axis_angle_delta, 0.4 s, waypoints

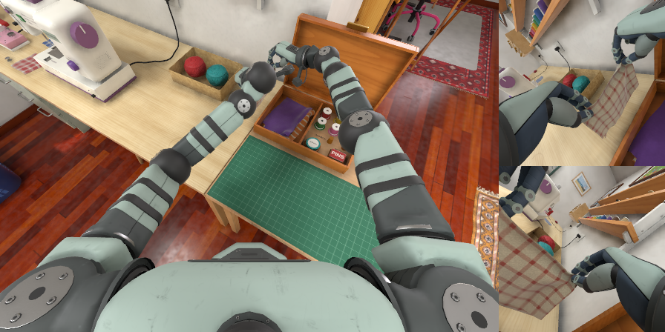R 768 -81 905, 38 42 -83, 56 61 56, 0, tips 13 35 103, 20 45 105, 5 46 104, -9 36 47. L 647 -10 903, 29 -17 -94, -79 -60 -13, 0, tips 14 -34 104, 20 -46 105, 5 -46 105, -8 -36 48. Base. Head 0 62. Camera 120 -1 1367, 46 0 -89, 0 -100 0

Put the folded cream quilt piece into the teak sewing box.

right position: -0.6 -0.7 -2.9; thumb: 0.1 0.6 -0.2; index: -0.1 -0.5 -0.2; middle: 0.0 -0.2 -0.1; ring: 0.0 0.0 0.0
left position: -0.7 -1.3 -3.0; rotation: 0.76 0.65 0.00 1.5; gripper: 0.0; thumb: -0.1 -0.5 -0.1; index: -0.1 0.4 -0.1; middle: 0.0 0.3 -0.2; ring: 0.0 0.0 0.0
base: 0.0 0.0 0.0
